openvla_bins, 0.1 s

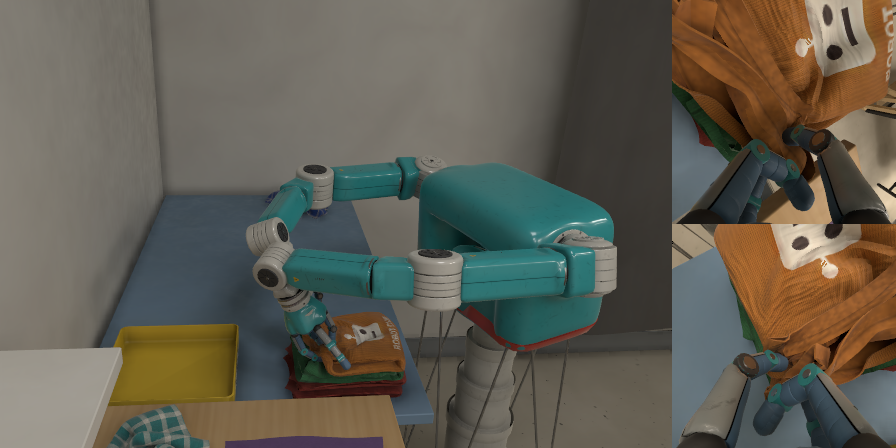R -51 201 1298, 41 82 40, -78 54 -30, 4, tips 0 -4 121, -17 0 79, 0 13 124, -98 0 106. L -21 252 1179, 42 82 40, 78 -55 30, 6, tips 0 6 122, -17 0 79, 0 -13 125, -98 0 106. Base. Camera 786, 4 -92 -38

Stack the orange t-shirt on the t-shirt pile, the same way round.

128 128 128 128 128 128 1 128 128 128 128 128 128 128 128 128 128 128 128 128 128 128 128 128 128 0 128 130 129 128 128 128 128 125 129 128 128 128 128 128 128
